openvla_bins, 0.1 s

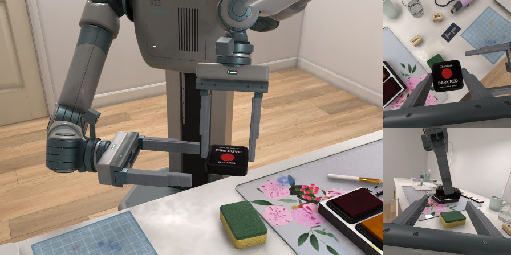R -3 69 782, 99 7 -14, -15 49 -86, 100. L 68 48 757, -5 99 16, -99 -7 14, 76. Camera 565, 0 -87 -49

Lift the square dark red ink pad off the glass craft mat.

139 129 126 128 128 128 200 128 128 128 128 128 128 132
